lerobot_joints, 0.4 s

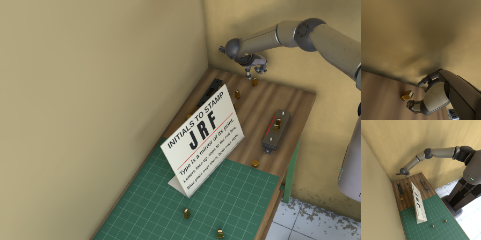R joints 89 41 41 46 95 77 -51, 502 -470 56, 0 0 -100, -53 -85 0, 25, tips 13 13 104, 13 66 105, 6 36 62, -8 34 56. Torso joints 833. Base. Camera 136 542 1023, 40 -54 -74, -87 -47 -13
{"j1.pos": 89.4, "j2.pos": 41.1, "j3.pos": 41.1, "j4.pos": 46.4, "j5.pos": 94.5, "j6.pos": 76.7, "j7.pos": -50.9, "grip.pos": 31, "thumb_x.pos": 12.7, "thumb_y.pos": 13.0, "thumb_z.pos": 104.2, "index_x.pos": 13.0, "index_y.pos": 65.6, "index_z.pos": 105.1, "middle_x.pos": 5.5, "middle_y.pos": 36.2, "middle_z.pos": 62.4, "ring_x.pos": -8.1, "ring_y.pos": 34.0, "ring_z.pos": 55.5, "t1.pos": 832.5, "forward.pos": 0.0, "left.pos": 0.0, "turn_left.pos": 0.0}

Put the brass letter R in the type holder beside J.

{"j1.pos": 88.1, "j2.pos": 40.6, "j3.pos": 41.1, "j4.pos": 45.7, "j5.pos": 94.4, "j6.pos": 75.4, "j7.pos": -51.1, "grip.pos": 22, "thumb_x.pos": 12.7, "thumb_y.pos": 18.0, "thumb_z.pos": 104.2, "index_x.pos": 13.0, "index_y.pos": 60.6, "index_z.pos": 105.1, "middle_x.pos": 5.5, "middle_y.pos": 36.7, "middle_z.pos": 62.2, "ring_x.pos": -8.9, "ring_y.pos": 34.0, "ring_z.pos": 55.6, "t1.pos": 832.5, "forward.pos": -0.1, "left.pos": 0.0, "turn_left.pos": 0.0}
